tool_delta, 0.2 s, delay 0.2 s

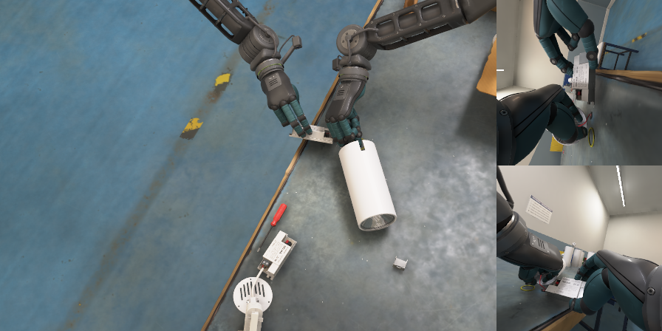R 26 1310 830, 45 67 -59, -3 -65 -76, 34, tips 15 22 124, 23 71 126, 7 71 125, -10 43 56. L 131 1330 792, 34 69 -64, 70 27 66, 4, tips 15 -33 124, 16 -61 125, 6 -43 75, -10 -40 66. Base. Camera 1352, -7 87 49, 100 8 0

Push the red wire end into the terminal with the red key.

R500500500500500500485t503529491i498485496m500487495r500499500 L499500503500500500501t500500500i500499500m500500500r500500500 B500500500
